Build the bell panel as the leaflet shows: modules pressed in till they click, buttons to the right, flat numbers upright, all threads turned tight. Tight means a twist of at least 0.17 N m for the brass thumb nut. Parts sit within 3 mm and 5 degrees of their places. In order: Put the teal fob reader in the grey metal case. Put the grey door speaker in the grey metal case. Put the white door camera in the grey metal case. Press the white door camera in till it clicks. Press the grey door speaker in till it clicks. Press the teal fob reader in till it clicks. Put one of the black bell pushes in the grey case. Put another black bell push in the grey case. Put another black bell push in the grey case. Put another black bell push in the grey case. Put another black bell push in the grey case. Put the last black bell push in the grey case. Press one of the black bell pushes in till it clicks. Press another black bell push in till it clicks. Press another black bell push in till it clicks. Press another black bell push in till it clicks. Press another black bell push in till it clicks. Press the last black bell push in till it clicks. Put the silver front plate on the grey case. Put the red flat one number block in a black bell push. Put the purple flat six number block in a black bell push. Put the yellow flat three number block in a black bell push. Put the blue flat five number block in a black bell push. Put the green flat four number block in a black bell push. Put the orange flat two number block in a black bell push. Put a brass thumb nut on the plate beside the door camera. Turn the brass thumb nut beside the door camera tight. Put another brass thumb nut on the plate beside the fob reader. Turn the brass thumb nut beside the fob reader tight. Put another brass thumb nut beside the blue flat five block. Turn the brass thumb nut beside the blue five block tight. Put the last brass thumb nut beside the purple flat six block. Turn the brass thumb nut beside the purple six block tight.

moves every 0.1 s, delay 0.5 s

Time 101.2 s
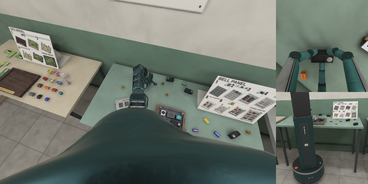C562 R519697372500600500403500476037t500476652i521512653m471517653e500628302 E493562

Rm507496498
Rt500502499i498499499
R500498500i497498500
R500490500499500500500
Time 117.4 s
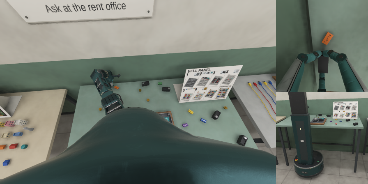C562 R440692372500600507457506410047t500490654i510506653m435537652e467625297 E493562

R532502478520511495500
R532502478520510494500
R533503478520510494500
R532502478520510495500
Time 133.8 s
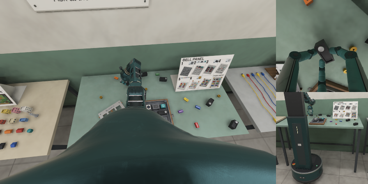C562 R478689372500600500599500512036t500477652i527516652m480512653e497622309 E493562

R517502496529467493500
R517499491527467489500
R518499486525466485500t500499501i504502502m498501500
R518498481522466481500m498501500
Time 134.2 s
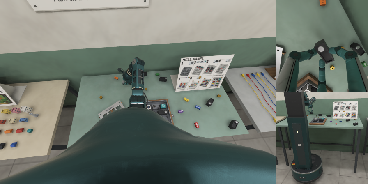C562 R484681368496597522587492549036t500477652i527516652m480512653e500631298 E493562

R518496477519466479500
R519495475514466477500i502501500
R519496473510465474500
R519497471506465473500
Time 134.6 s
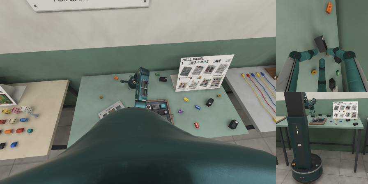C562 R491681367485581556554459574029t500478651i521512651m482511653e502640283 E493562

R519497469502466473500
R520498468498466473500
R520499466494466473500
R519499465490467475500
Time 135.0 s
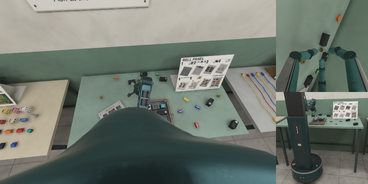C562 R498679358476570567501431572035t500477652i526515653m480512653e502645269 E493562

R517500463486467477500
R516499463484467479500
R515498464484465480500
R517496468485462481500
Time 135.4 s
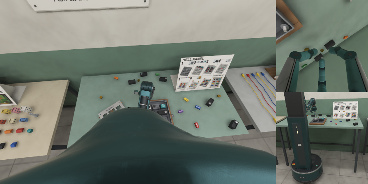C562 R506678345472577557442439554035t500477652i527515652m480512653e501647261 E493562

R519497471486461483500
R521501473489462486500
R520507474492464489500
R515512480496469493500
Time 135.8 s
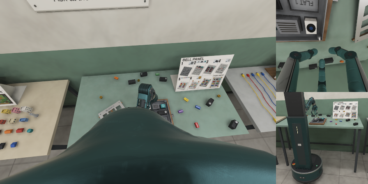C562 R514678328479593530407472525035t500477652i527515652m480512653e500648257 E493562

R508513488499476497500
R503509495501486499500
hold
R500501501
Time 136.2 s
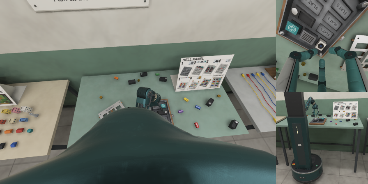C562 R523678315494600504403495475035t500477652i527515652m480512653e499648250 E493562

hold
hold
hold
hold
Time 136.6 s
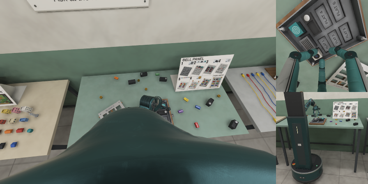C562 R527682310500600500418500443035t500477652i527515652m480512653e497648240 E493562

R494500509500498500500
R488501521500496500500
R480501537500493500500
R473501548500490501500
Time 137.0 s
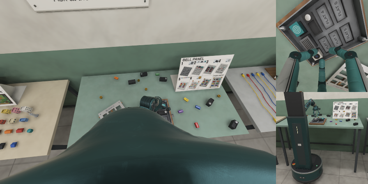C562 R527682310500600500418501443035t500477652i527515652m480512653e497648240 E493562

R469501555500487500500
R468502557500485500500
R468501557500484500500
R468501556500485501500
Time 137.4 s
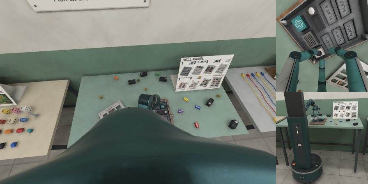C562 R524683315501600500420501440035t500477652i527515652m480512653e498648243 E493562

R469501555501486501500
R471501552501488501500
R477501542501491501500
R484501529501495501500
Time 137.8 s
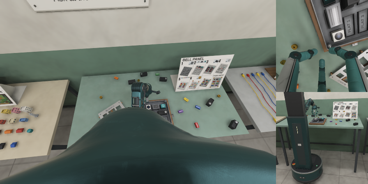C562 R511683338501600499433500425035t500477652i527515652m480512653e499647260 E493562

R492500514501498500500
R498499504501499500500
hold
hold
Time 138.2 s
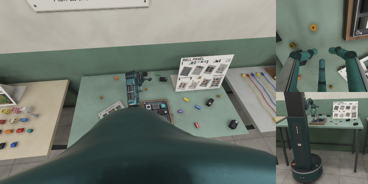C562 R499684360500600499449499414035t500477652i527515652m480512653e496642279 E493562

hold
hold
B504500500
B516500500
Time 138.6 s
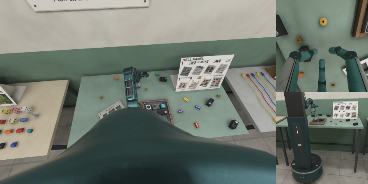C562 R496684365500600500452500412035t500477652i527515652m480512653e494639286 E493562

B529500500
B534500500
B526500500
hold
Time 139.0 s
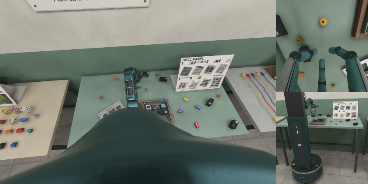C562 R496684365500600500452500412035t500477652i527515652m480512653e494639285 E493562

hold
hold
hold
hold
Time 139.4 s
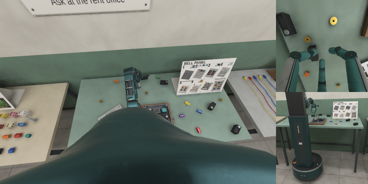C562 R496684365500600500452500413035t500477652i527515652m480512653e494639283 E493562

R499504506
hold
hold
hold
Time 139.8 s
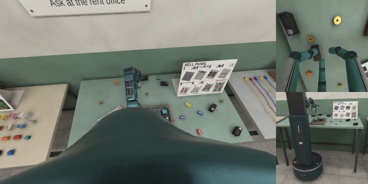C562 R496683366500600500452500413035t500477652i527515652m480512653e494639288 E493562

hold
R499500507496498499500
R497501517491496498500
R496501524487492498500
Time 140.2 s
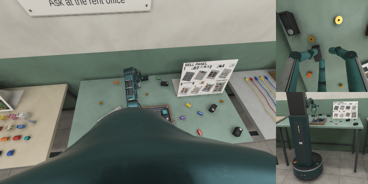C562 R496685364500600499452500413035t500477652i527515652m480512653e494639284 E493562

R496502525485490499500
R497504520485490499500
R498508513486492499500
R499512505491495499500
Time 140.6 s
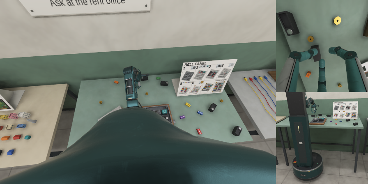C562 R495684367501600496453497412035t500477652i527515652m480512653e494638288 E493562

R500512502496498500500
R500509499
hold
hold
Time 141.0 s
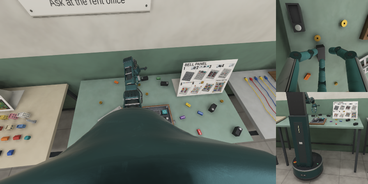C562 R494685375505597475465479409035t500477652i527515652m480512653e492625305 E493562

hold
R500500500
hold
hold
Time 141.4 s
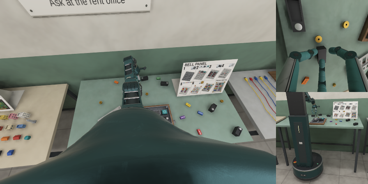C562 R494689376506595469467473409035t500477652i527515652m480512653e492616313 E493562

Rt500513500i492495502m488507500
Rm480511504
Ri491495502m480512504
Ri489493499m480512502
Ri489494498m479512499
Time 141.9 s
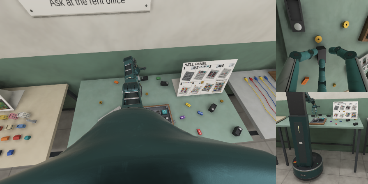C562 R494689376506595470467473409035t500477652i527515652m480512653e492617313 E493562

Rm479512498
Rm481511497
Rm486508497
Rm489507497
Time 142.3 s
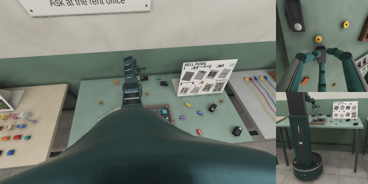C562 R494689376506595470467473409034t500489653i519511655m463521656e492617313 E493562

Rm491505498
hold
Rm497502499
R501501500
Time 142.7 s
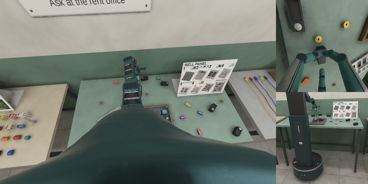C562 R494689376506595470467473409045t500490652i509505653m438536655e492617313 E493562

R504508500
R507516500
R506520498
R503518497
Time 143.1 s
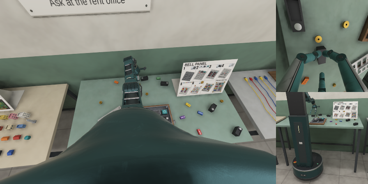C562 R494689376506595470467473409055t500490652i509505653m425543652e492617313 E493562

R500514496
R499510496
hold
hold
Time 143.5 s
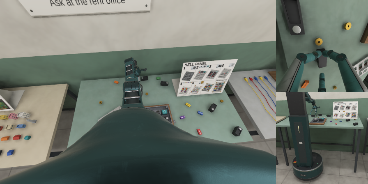C562 R496694376506595469467473409055t500490652i509505653m425543652e492616314 E493562

hold
hold
hold
Rm506497501
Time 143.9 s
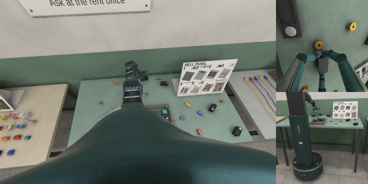C562 R496699374506595470467473409055t500490652i509505653m425543651e492615314 E493562

hold
Rm506497501
Rm506496500
Rm506496500
Rm507496500
Rm509495500
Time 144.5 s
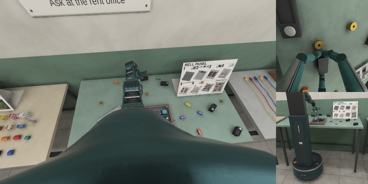C562 R496699374506595470467473409052t500490652i509505653m428541652e492615314 E493562

Rt500501500i500500499m511493501
Rm515491502
Rt500502500m519489503
Ri498499499m520488503
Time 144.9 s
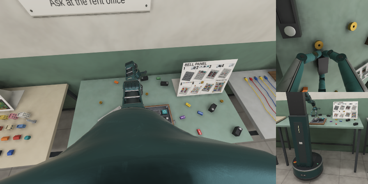C562 R496699374506595470467473409048t500490652i509505653m434538652e492615314 E493562

Rt500503499i497498499
hold
R500496500
R500491500
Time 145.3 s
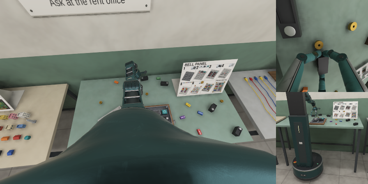C562 R496699374506595470467473409048t500489653i510506652m435537651e492615314 E493562

R500485499502501499500
R500482496505503498500
R501485490511508496500
R501490485516512494500
R502496481520515492500
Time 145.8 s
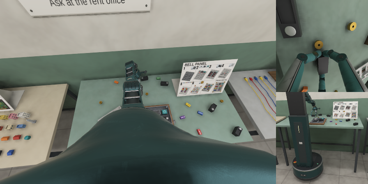C562 R496698374506595470467473409047t500489653i510506653m436537652e492616314 E493562

R502499481522516492500
R501501481523517492500
R501501482523517492500
R501501482523517491500
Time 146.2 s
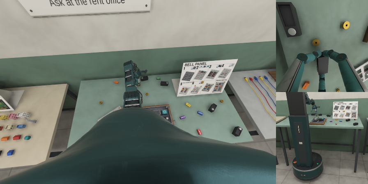C562 R496692372508598480460485410047t500489653i510506653m436537652e492626304 E493562

R501501483522516491500
R501502483522516491500
R501502483522516492500
R501502483523516492500
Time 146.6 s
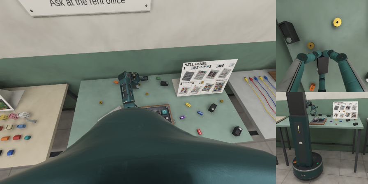C562 R497691365517598509440518422047t500489653i510506653m436537652e491639284 E493562

R501501483523516492500
R501503484522516492500
R501506485521516492500
R500510489517512494500
